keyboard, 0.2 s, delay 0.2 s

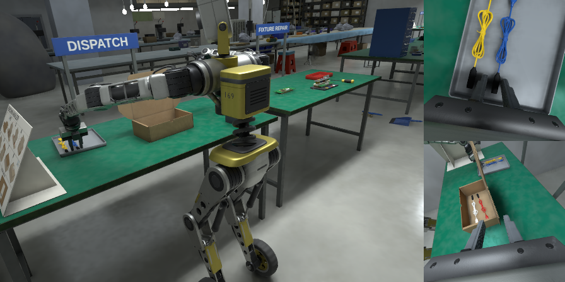R -168 320 1634, -63 64 -43, -56 0 83, 40. L -672 533 1219, -20 94 28, 80 -1 60, 30. Base. Camera 552, -2 40 92, 100 4 0

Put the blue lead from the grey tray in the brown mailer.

L> x30
